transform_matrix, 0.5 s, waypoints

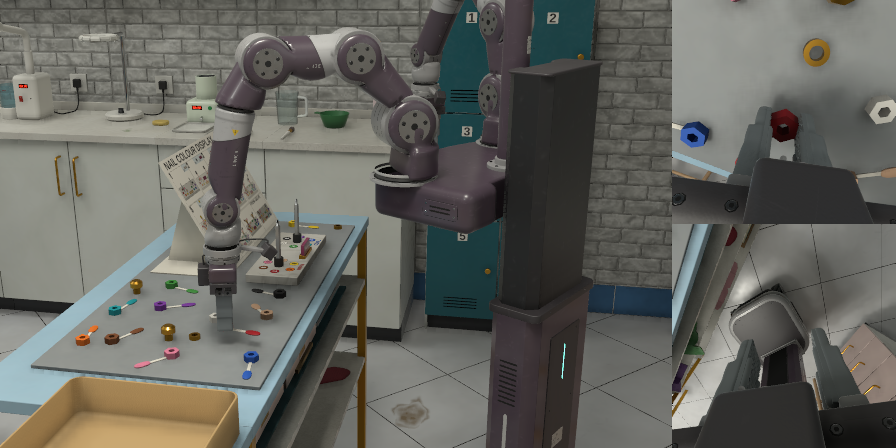R 357 -293 246, 1 -1 -100, -33 -94 0, 48. L 255 485 49, 0 2 -100, 75 -67 -1, 23. Base. Camera -841 1406 698, 63 -71 -31, -75 -66 -1
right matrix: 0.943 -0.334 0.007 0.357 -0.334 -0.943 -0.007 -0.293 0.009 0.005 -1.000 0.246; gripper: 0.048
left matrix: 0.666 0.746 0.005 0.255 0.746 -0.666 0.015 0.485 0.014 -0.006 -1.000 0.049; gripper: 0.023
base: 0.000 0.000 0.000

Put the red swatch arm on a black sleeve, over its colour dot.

right matrix: 0.943 -0.333 0.006 0.357 -0.333 -0.943 -0.005 -0.294 0.008 0.003 -1.000 0.246
left matrix: 0.969 0.247 0.003 0.325 0.247 -0.969 0.005 0.352 0.004 -0.004 -1.000 0.109; gripper: 0.018
